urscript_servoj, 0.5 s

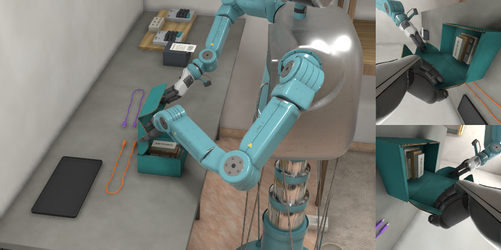R joints 82 55 -120 119 -31 -31 39, 484 -158 988, 86 -4 -51, 4 100 0, 22, tips 15 28 124, 21 64 125, 4 66 126. L joints 37 38 -48 107 57 -46 -67, 507 97 987, 69 -9 -72, 13 99 0, 22, tips 14 -28 124, 21 -63 125, 4 -67 126. Torso joints 405. Base. Camera 235 1611 2026, 7 -84 -54, -100 -9 1
servoj([1.4264, 0.9605, -2.0960, 2.0741, -0.5432, -0.5468, 0.6774]) # right
rq_move(195) # right
set_thumb([0.015, 0.028, 0.124]) # right
set_index([0.021, 0.064, 0.125]) # right
set_middle([0.004, 0.066, 0.126]) # right
servoj([0.6501, 0.6644, -0.8384, 1.8617, 0.9990, -0.7969, -1.1653]) # left
rq_move(196) # left
set_thumb([0.014, -0.028, 0.124]) # left
set_index([0.021, -0.063, 0.125]) # left
set_middle([0.004, -0.067, 0.126]) # left
set_torso([0.405])
set_base([0.000, 0.000, 0.0000])

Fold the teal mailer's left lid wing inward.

servoj([1.4071, 0.9108, -2.1012, 2.1237, -0.4550, -0.7495, 0.6328]) # right
rq_move(199) # right
set_thumb([0.015, 0.029, 0.124]) # right
set_middle([0.004, 0.064, 0.126]) # right
servoj([0.5928, 0.6315, -0.8133, 1.9283, 0.7739, -0.8311, -0.9649]) # left
rq_move(198) # left
set_thumb([0.016, -0.028, 0.124]) # left
set_middle([0.004, -0.065, 0.125]) # left
set_base([0.000, 0.000, -0.0002])
